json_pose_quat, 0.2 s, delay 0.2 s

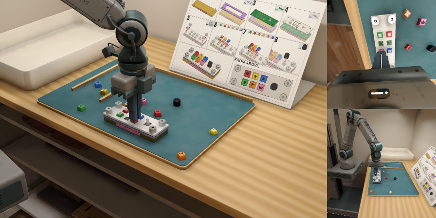R 427 -243 840, -1 0 -100, 99 16 -1, 3. Camera -167 -991 1428, 58 63 -52, 73 -68 0
{"arm": {"position": [0.427, -0.243, 0.840], "rotation": [0.003, -0.647, -0.763, 0.002], "gripper": 0.003}}

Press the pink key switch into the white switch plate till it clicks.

{"arm": {"position": [0.428, -0.243, 0.828], "gripper": 0.000}}
